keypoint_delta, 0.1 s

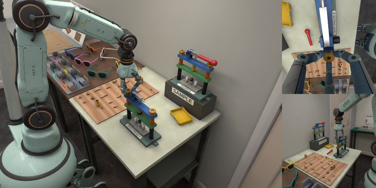R -61 618 826, 0 100 0, -100 0 -6, 27, tips 0 -21 146, 18 11 147, -19 11 146. Base. Camera 813, 0 61 79, 100 0 0

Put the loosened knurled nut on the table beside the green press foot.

R500496500485500499515500501t500506498i492494497m507496497 B500500500
